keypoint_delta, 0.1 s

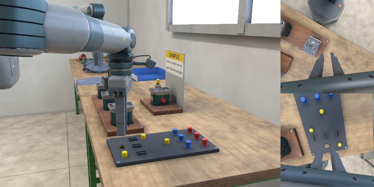R -57 298 742, -1 100 0, -8 0 -100, 25. L -218 190 1378, -1 100 0, -80 -1 61, 25. Base. Camera 368, 0 25 97, 100 1 0

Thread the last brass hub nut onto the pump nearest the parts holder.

R499516500500500501502500501 L509504479495500490506499507 B500500500
